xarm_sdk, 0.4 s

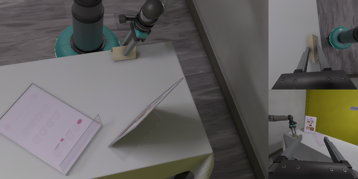R 368 -115 271, 27 96 -7, 96 -27 6, 80. L 263 360 43, 24 -25 -94, -71 -70 1, 27. Camera 1038 741 1196, -48 -19 -86, -52 85 10
right.set_servo_cartesian([368.0, -114.8, 270.9, 140.5, -84.8, 113.8])
right.set_gripper_position(850)
left.set_servo_cartesian([262.8, 360.4, 42.7, 179.6, -20.2, -45.3])
left.set_gripper_position(286)

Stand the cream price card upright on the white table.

left.set_servo_cartesian([262.4, 360.4, 61.6, 179.6, -20.1, -45.4])
left.set_gripper_position(262)
